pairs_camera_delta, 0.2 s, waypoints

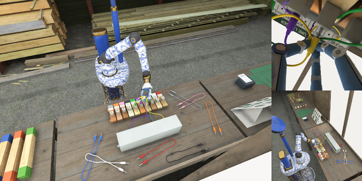R 107 77 1201, 3 95 -31, 100 -3 1, 5, tips 0 -21 145, 4 2 146, -6 1 147. Base. Camera 1092, -3 -64 -77

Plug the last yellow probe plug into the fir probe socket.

position x=+2 y=+9 z=+11 rotation rx=+0.7 ry=-0.1 rz=+0.1 grip=+35 thumb thumb_x=+0 thumb_y=+30 thumb_z=-19 index index_x=-37 index_y=-21 index_z=-39 middle middle_x=+38 middle_y=-20 middle_z=-40 | base forward=+0 left=+0 turn_left=-0.1
